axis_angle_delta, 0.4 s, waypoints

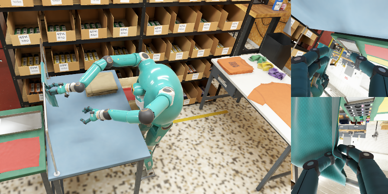R 782 -86 1157, 87 -43 -24, 42 90 -12, 0, tips 0 -8 146, 12 4 147, -12 4 147. L 577 88 1017, 60 -63 -50, 51 78 -38, 44, tips 0 31 145, 12 -30 147, -12 -30 146. Base. Camera 727 1341 2279, -33 -68 -65, -93 36 10

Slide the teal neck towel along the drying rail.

right position: 0.0 4.1 0.0; rotation: 0.23 0.30 0.93 3.0; gripper: 0.0; thumb: 0.0 2.8 -1.7; index: 0.0 -2.0 -1.2; middle: 0.0 -2.3 -1.3
left gripper: 4.4; thumb: 0.0 0.0 0.0; index: 0.0 0.0 0.0; middle: 0.0 -0.1 0.0
base: 0.0 0.0 0.0
